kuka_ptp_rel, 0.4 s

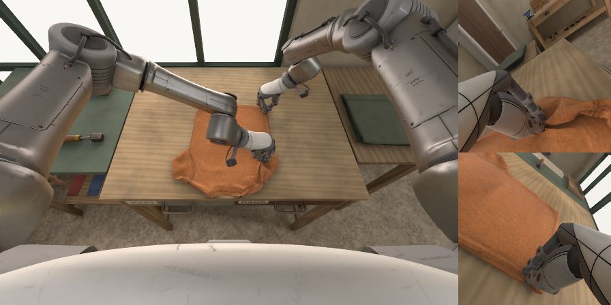R joints 91 25 -140 50 -161 -46 -106, 710 -155 821, 0 0 -100, 8 100 0, 0, tips 18 45 134, 26 52 135, 5 51 135, -12 51 132. L joints 81 26 -104 94 -129 11 -147, 471 -126 826, 3 -20 -98, -17 96 -20, 0, tips 17 -43 135, 26 -54 136, 6 -54 136, -12 -52 131. Torso joints 765. Base. Head 0 59. Camera 125 0 1447, 51 0 -86, 0 -100 0

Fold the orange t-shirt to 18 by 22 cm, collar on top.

L: PTP_REL {A1 4.49, A2 -0.69, A3 -0.07, A4 2.61, A5 3.42, A6 5.27, A7 2.18}
L: SET_thumb({thumb_x 0.4, thumb_y -1.0, thumb_z 0.2})
L: SET_index({index_x -0.3, index_y -0.1, index_z 1.0})
